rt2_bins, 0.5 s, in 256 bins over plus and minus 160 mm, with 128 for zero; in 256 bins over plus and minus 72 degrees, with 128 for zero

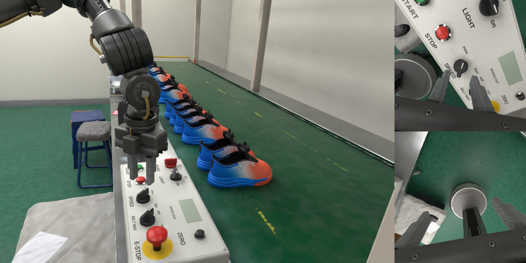R 457 14 1176, 0 0 -100, 0 -100 0, 110. L 402 537 897, 0 0 -100, 100 6 0, 36. Camera 760 104 1236, -42 83 -37, 88 47 5

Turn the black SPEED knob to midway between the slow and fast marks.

0 128 128 128 128 128 128 0 129 128 124 128 128 125 172
